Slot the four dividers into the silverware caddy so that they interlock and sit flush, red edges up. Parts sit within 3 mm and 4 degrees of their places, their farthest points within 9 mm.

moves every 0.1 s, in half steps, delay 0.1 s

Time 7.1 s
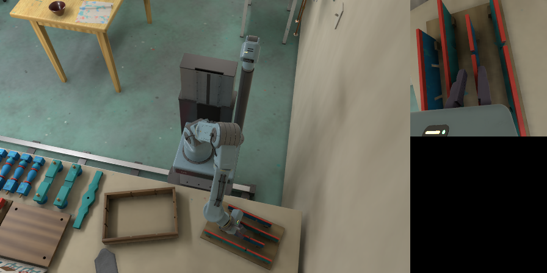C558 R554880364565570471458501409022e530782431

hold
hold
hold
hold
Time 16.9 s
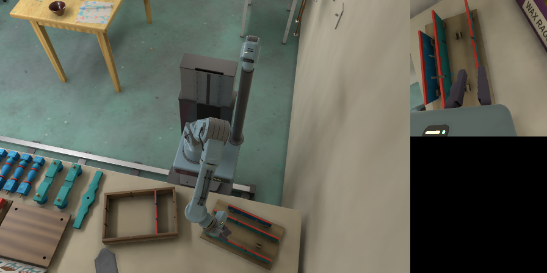C558 R537867357566569470457501409022e520779431

R502514499
R498512499
R500506500
hold
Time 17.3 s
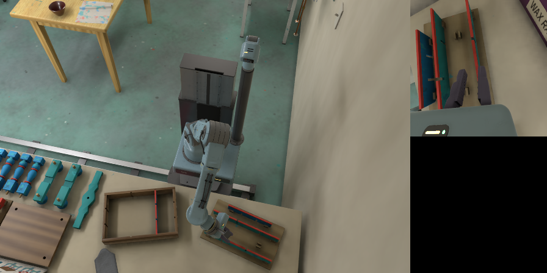C558 R538869356566568470458501409022e521780430

hold
hold
R500502500
R499504502
R501512502500498500500
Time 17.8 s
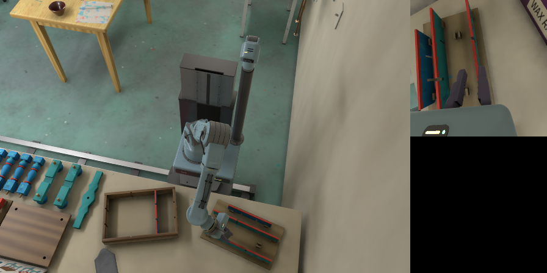C558 R538870356566568470458501409022e521780430

R501522502
R501530502e511516482
R499532502
R500530500
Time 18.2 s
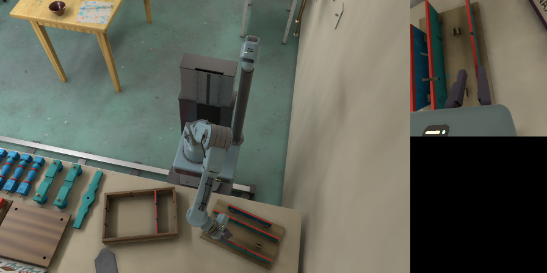C558 R538875357567568471459501409022e522783426

R500526500
R501516502
R501508502
R501502502
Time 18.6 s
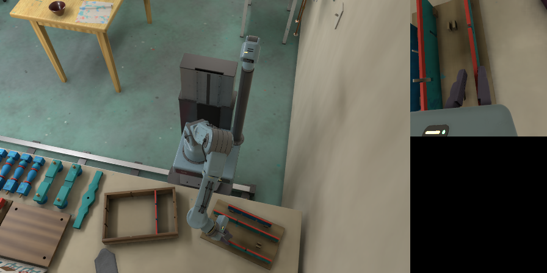C558 R539879357567568470459501409022e523784424

hold
hold
R500500500500500500478
hold
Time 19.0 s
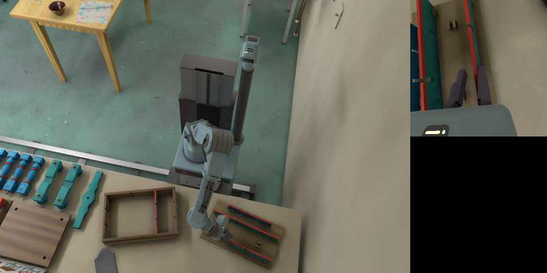C558 R539879357567568470459501409022e523784424

hold
hold
hold
hold
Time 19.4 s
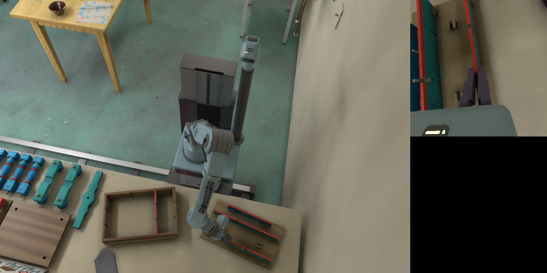C558 R539879357567568470459501409005e523784424

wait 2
R498496499
R498488499
R500472500
R502454501
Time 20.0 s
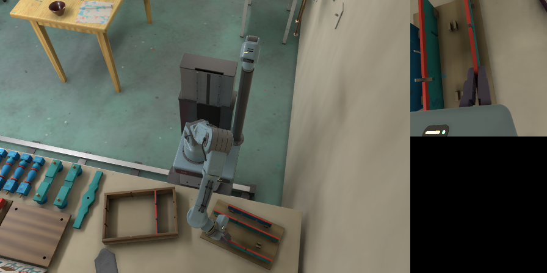C558 R539876357567568470459501409005e522783426

R500434500
R500422500
R496426501500504500500
R489434501500510500500
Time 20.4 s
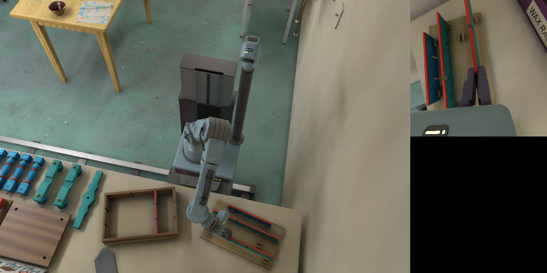C558 R538861357566569470458501409005e520776436

R478456504501520498500
R467476506501528498500
R452490508500540500500
R442498509499550502500e496480545
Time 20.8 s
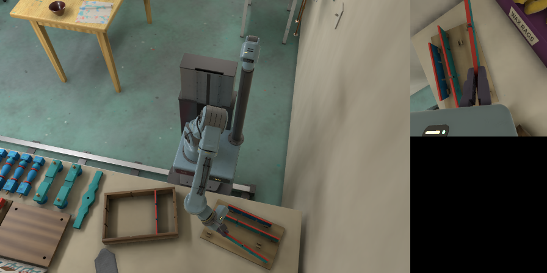C558 R533854358560568459443501418005e518772442

R434500513499556502500e496480545
R430500512500560500500
R425500515500562500500
R427500515502560501500
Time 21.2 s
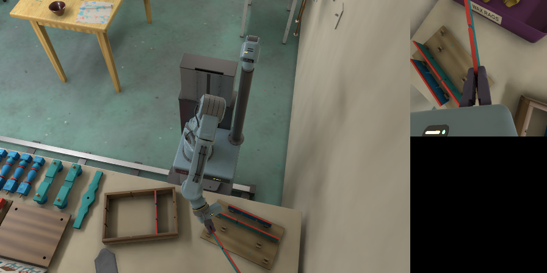C558 R516854361533569435411501455005e515767454

R427500515500560500500
R425500517499562502500
R426500519501562502500
R428500520500560500500
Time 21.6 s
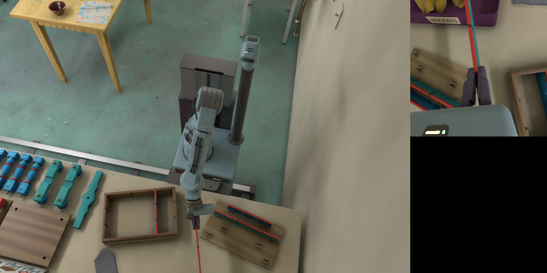C558 R499855365500569428400501501005e514765460

R428500520500560500500
R429498518500560500500
R428496520499560502500
R428496520499560502500
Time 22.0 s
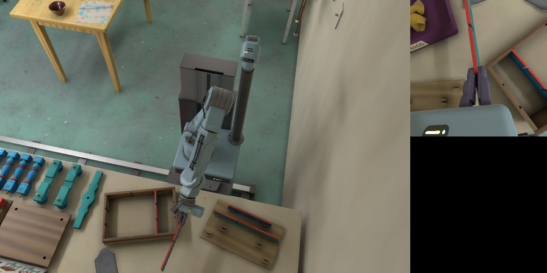C558 R485855369472570434408502540005e523766460

R428498522499562502500
R428498522499562502500
R430498522499560502500
R432498523500560500500
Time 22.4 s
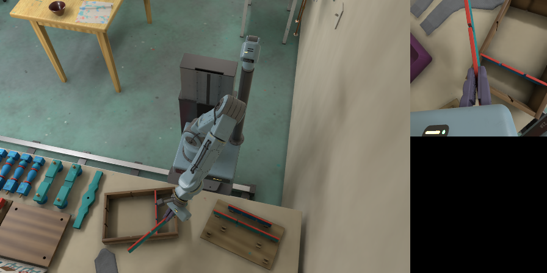C558 R467855374443570457441501580005e536773451

R434498521500558500500
R443498520501552502500
R452500518502544501500
R463504515500534500500
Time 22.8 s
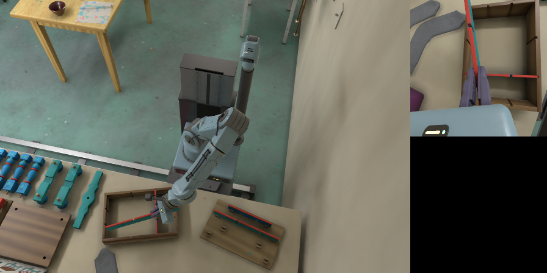C558 R455855379431570481474500597005e537777443

R475510510500522500500
R486520505499512502500
R493530502
R500538500
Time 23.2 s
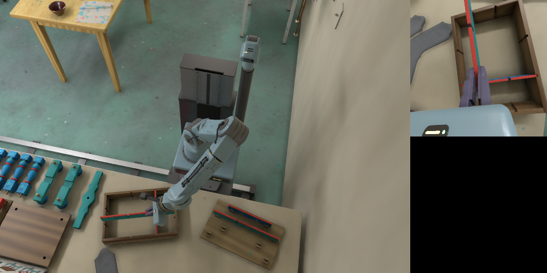C558 R450859380429570491488500599005e537783434

R500538500500500500500
R500532500
R500520500
R500510500
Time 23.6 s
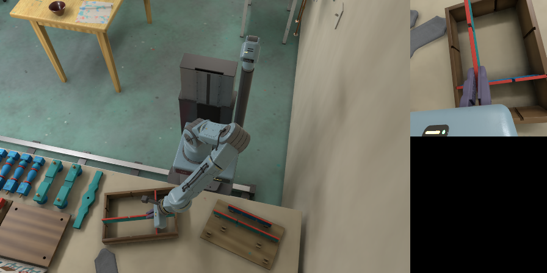C558 R450866380429570492489500599005e538786430

hold
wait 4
R500502500
R499506498
R499512498
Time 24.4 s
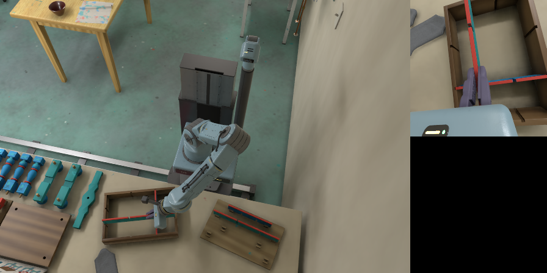C558 R450867380429570491488501599005e538786429

R498516499
R499514502
R500508500
hold
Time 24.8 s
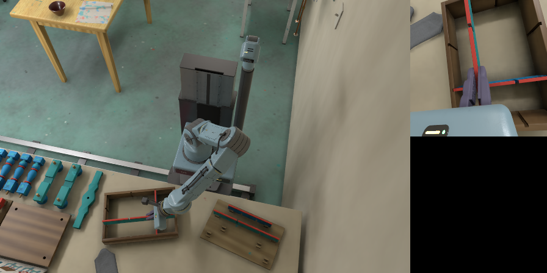C558 R450870380429570491488500599005e538788427

hold
R500500500
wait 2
R500502500
R500506500
R500510500
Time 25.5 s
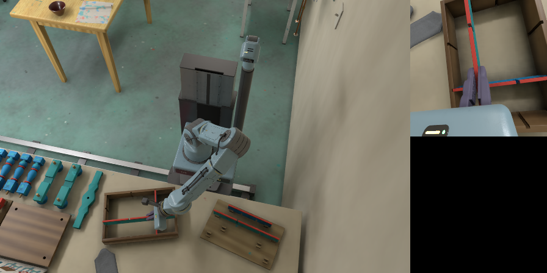C558 R450871380429570491488500599005e538788426

R500514500
R500512500
R500508500
R500506500
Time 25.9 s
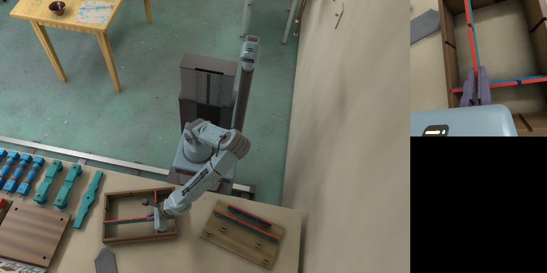C558 R450872380429570491488501599005e539789425

hold
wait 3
R500504500
R500506500
R500514500499500502500
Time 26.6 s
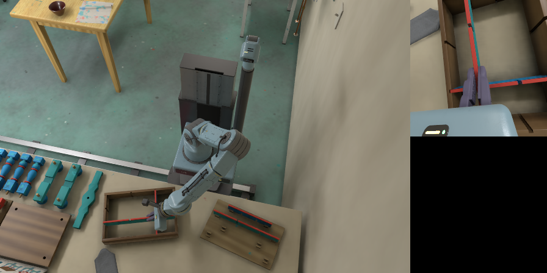C558 R450873380429570491488501599005e539790425

R500522500
R500528500
R500532500499500502500
R500532500
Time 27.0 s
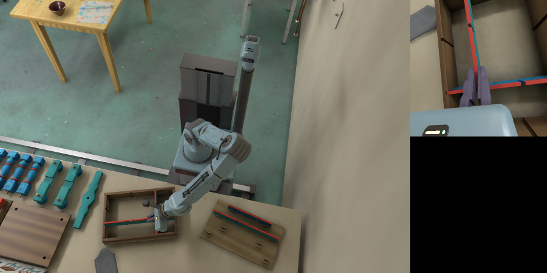C558 R450877380429570491489501599005e540793422

R500526500
R500518500
R500510500
hold
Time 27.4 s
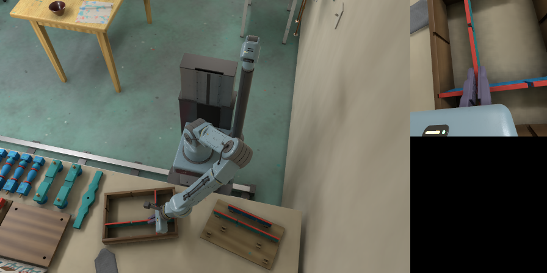C558 R450881380428569491489501599005e541796419

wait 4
R500504500
R500502500502500499516
hold
R498500499500500500500
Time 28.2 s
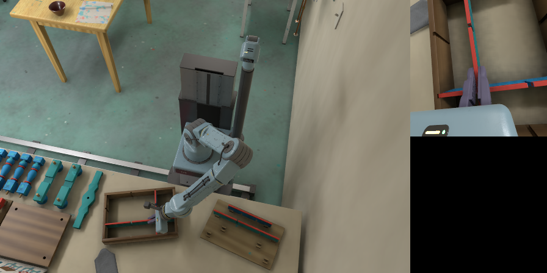C558 R450881380428569492489500599008e541796420

hold
R500498500
R499496502
R501490504
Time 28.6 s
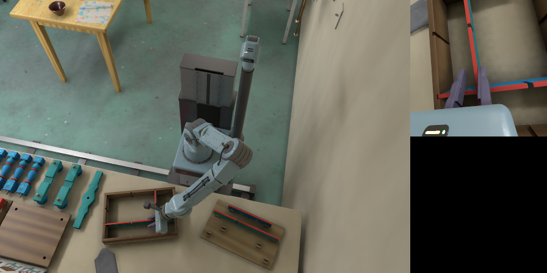C558 R450881380428569492489500599022e541796420

R501474504
R504456501500498500500
R511446497500492500500
R524446494500484500500
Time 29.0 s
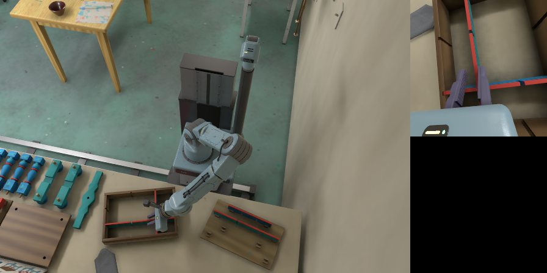C558 R451874381428569490487500599022e540789426

R544458491500472500500
R563472488500458500500
R583488485500446500500
R598498483500438500500
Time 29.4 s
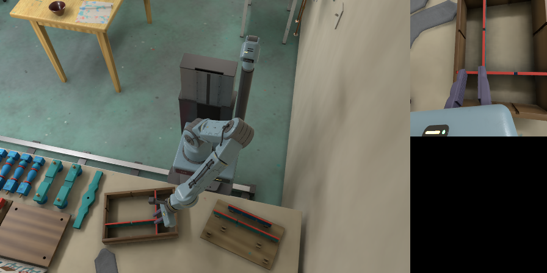C558 R460866379432569476467501594022e542783437

R609502482500434500500
R613502481501430498500
R613500481501428498500e493474554
R615500482500426500500e483474547
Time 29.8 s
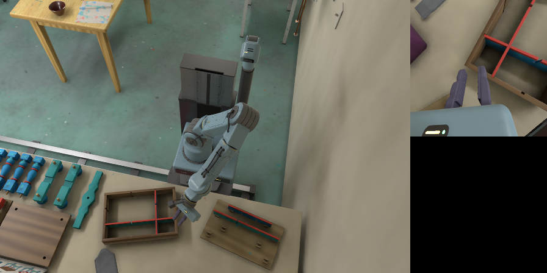C558 R487866375457569443421501561022e547777455

R617502482500428500500
R618502485500428500500
R620500485500426500500
R620500485502426499500
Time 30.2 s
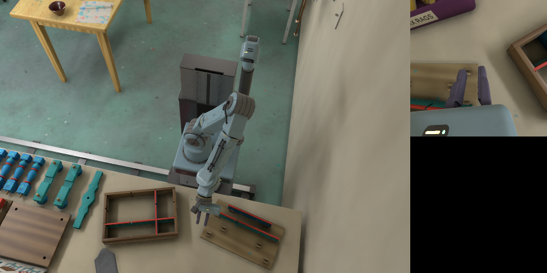C558 R513866372493569428401500510022e541772460

R618500487502428499500
R619500489501428498500
R619500491500426500500
R614500492500428500500e509514467
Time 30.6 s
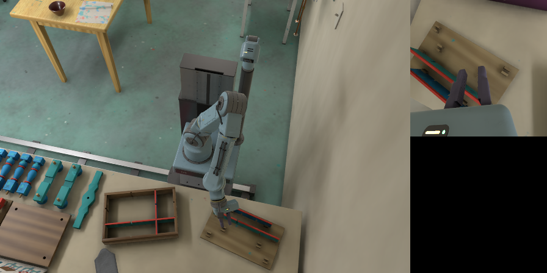C558 R536866370527570434407501462022e536771458

R612500493500430500500e521520462
R603502495502436501500e521524460
R580502495502448499500e518522464
R564502495501458498500
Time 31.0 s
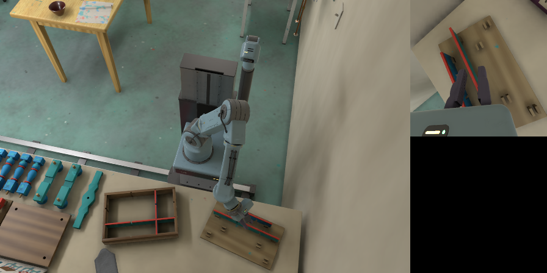C558 R560866370556570456438500421022e539774451

R540506497500474500500
R521512498500486500500
R511514499
R502514499500498500500
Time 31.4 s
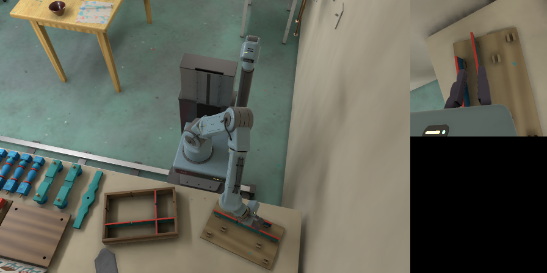C558 R570867369565570471457501409022e542778446

R500510500
R499506498
hold
R500500500
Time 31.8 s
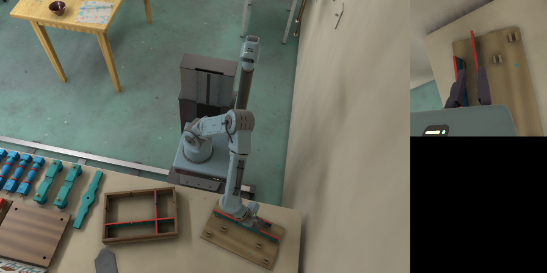C558 R570869369565570471458501409022e543779444

hold
hold
R500504500
R501508502
R501520502500498500500
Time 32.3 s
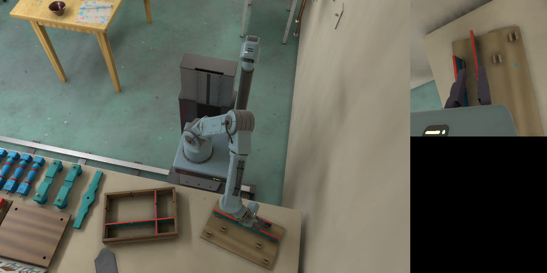C558 R571870369565570471458501409022e543779444

R501532502
R502538501
R501534502
R499524504
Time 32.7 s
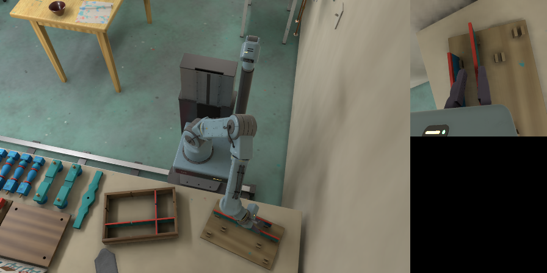C558 R571877370565570472459501409022e545782441

R501512504
R501504502
hold
hold
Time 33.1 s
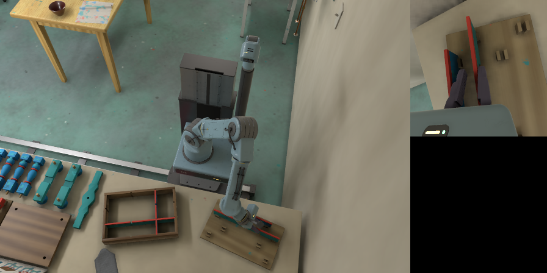C558 R571879370565570472459501409022e546783440

R500500500500500500478
hold
hold
hold
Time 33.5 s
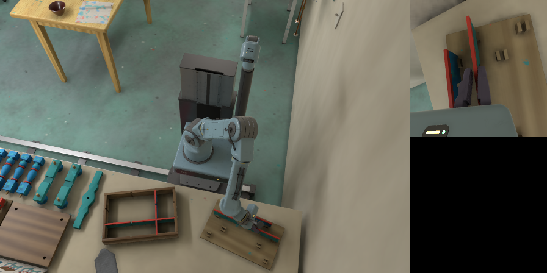C558 R571879370565570472459501409006e546784440

hold
hold
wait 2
R500496500
R500488500
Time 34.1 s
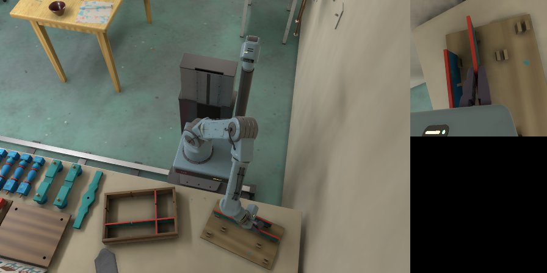C558 R571879370565570472459501409005e546784440

R500470500
R500454500e488480528
R500440500
R500436500
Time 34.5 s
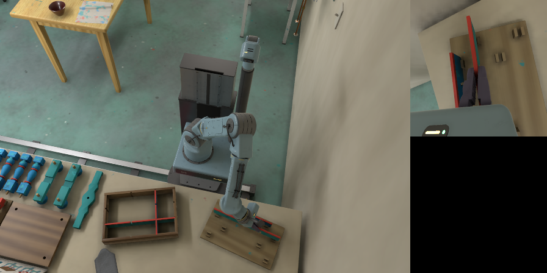C558 R571872370565570472459501409005e543779445

R491446502
R484464504500498500500
R467482507500494500500
R446492514500492500500
